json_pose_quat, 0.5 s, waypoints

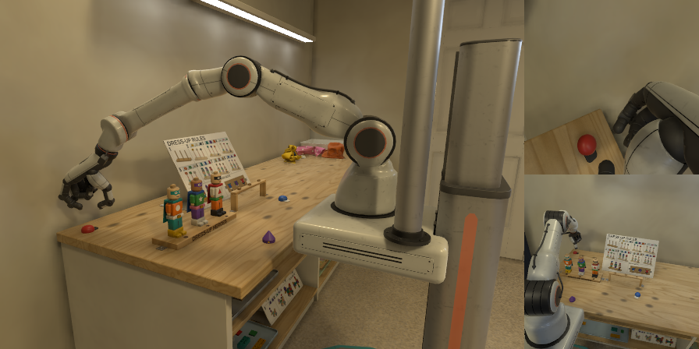R 870 222 73, 8 -20 -98, 87 50 -3, 28, tips 24 32 155, 23 101 157, 9 62 106, -14 57 94, -30 55 85. Base. Camera -113 870 415, 47 -86 -21, -88 -48 0
{"arm": {"position": [0.870, 0.222, 0.073], "rotation": [0.083, 0.496, 0.862, -0.067], "gripper": 0.028, "thumb": [0.024, 0.032, 0.155], "index": [0.023, 0.101, 0.157], "middle": [0.009, 0.062, 0.106], "ring": [-0.014, 0.057, 0.094], "little": [-0.030, 0.055, 0.085]}, "base": [0.000, 0.000, 0.000]}

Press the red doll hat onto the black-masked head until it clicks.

{"arm": {"position": [0.879, 0.229, 0.051], "rotation": [0.090, 0.494, 0.863, -0.052], "index": [0.023, 0.102, 0.157], "ring": [-0.014, 0.058, 0.094], "little": [-0.029, 0.056, 0.084]}}
